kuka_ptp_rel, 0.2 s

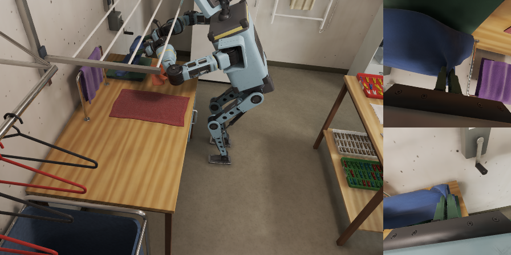R joints 104 29 -80 104 15 -79 79, 669 -103 961, 90 -2 -43, -3 -100 -2, 4. L joints 101 27 -77 103 13 -79 -106, 672 95 959, 91 1 -42, 0 100 2, 7. Torso joints 371. Base. Camera 175 1843 1994, 4 -73 -69, -99 -11 6

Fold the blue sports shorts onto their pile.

R: PTP_REL {A1 -0.71, A2 0.83, A3 -1.32, A4 2.37, A5 1.39, A6 -1.34, A7 1.20}
R: GRIP(0.0)
L: PTP_REL {A1 -1.50, A2 0.69, A3 -0.10, A4 2.13, A5 1.30, A6 -1.45, A7 0.68}
L: GRIP(0.0)
